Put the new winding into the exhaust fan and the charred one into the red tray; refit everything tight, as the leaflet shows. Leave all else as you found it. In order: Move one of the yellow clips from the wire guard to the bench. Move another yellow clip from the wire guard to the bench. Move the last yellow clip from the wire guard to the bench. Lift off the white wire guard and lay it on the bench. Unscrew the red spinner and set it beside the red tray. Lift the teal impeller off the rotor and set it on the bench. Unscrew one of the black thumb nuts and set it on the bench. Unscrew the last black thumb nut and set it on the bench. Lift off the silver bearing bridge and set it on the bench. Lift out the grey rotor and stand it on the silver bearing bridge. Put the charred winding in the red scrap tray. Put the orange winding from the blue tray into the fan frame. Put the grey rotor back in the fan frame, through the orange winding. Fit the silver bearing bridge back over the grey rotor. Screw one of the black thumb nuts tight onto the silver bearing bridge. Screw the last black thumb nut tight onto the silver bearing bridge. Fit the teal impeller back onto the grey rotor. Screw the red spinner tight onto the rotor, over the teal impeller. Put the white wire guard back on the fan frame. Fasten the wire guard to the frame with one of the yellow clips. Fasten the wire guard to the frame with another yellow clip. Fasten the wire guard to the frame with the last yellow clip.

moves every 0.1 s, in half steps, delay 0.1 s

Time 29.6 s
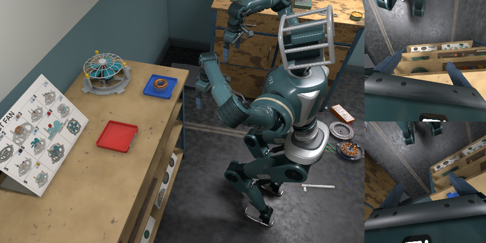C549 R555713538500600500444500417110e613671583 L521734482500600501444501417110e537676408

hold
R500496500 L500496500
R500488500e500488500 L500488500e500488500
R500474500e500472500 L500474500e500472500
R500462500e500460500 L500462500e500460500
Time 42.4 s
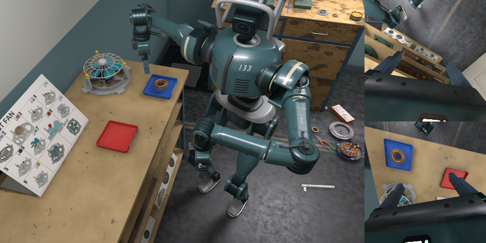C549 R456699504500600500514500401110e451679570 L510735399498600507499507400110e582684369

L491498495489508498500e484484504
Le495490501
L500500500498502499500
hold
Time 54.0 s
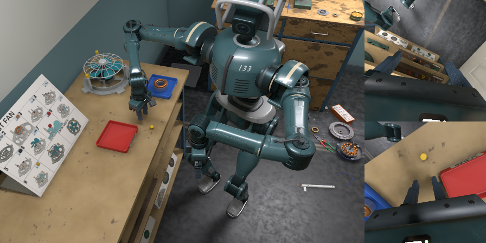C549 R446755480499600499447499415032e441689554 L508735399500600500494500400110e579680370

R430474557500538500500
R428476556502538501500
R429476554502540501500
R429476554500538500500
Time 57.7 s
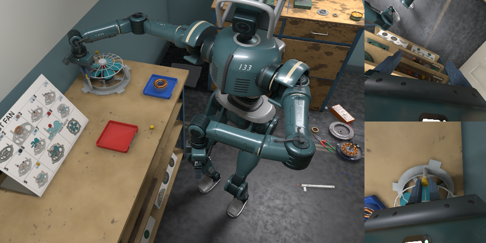C549 R374742537500600499407500537016e445686563 L508735399500600500494500400110e578679370

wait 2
R500498500
R500496500
R500490500
R500482500
R500476500
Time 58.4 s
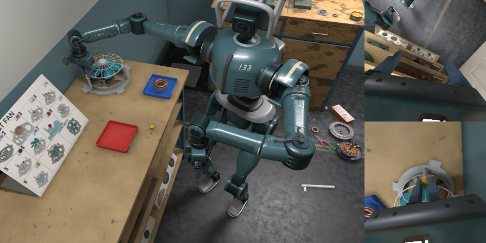C549 R374742537500600499407500537015e445686563 L508735399500600500494500400110e578679370

R500476500
R500482500
R502490501
hold
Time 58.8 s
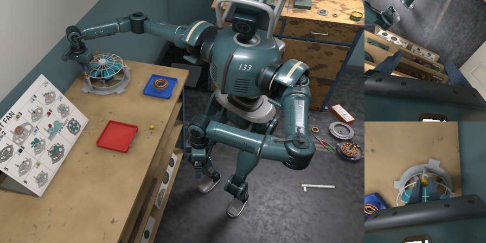C549 R374737537500600499407500537015e445685563 L508735399500600500494500400110e578679370

R500500500
hold
R501492491
R506480478
R512482451
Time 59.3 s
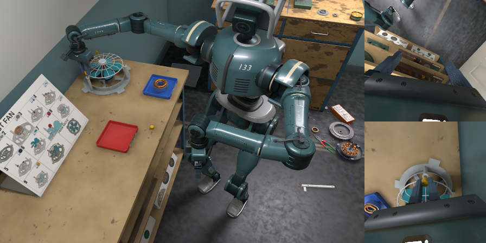C549 R375736537500600499407500537015e445685563 L508735399500600500494500400110e578679370

R520500421
R525516406
R525522406
R523522412
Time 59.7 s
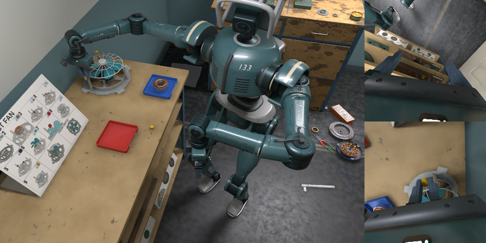C549 R378735523500600500407500537015e444685560 L508735399500600500494500400110e578679370

R522520414
R523520412
R523520412
R522520414
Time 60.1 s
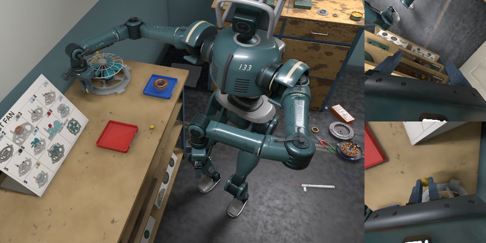C549 R383740505500600500407500537015e440687553 L508735399500600500494500400110e578679370

R522520414
R522520414e486502453
R522520414
R522518414
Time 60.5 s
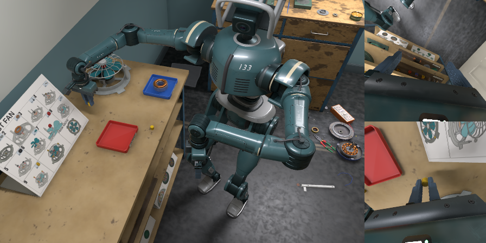C549 R388744486500600500407500537015e437689544 L508735399500600500494500400110e578679370

R522520414
R522520414
R522520414
R522520414
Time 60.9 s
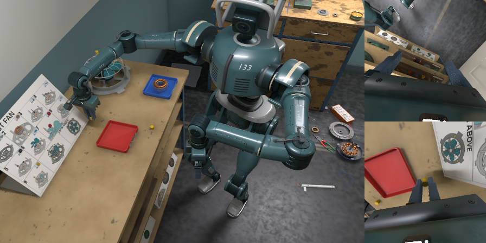C549 R392748468500600500407500537015e434691531 L508735399500600500494500400110e578679370

R521520415
R522522414
R524522410
R525522406
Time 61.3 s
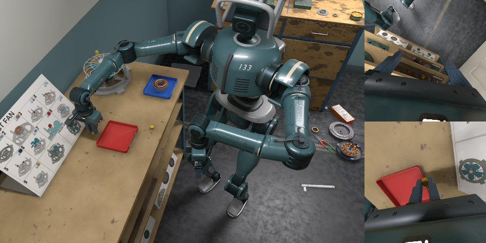C549 R397752450500600500407500537015e434693515 L508735399500600500494500400110e578679370

R524522407
R519530423
R514542448
R506548473
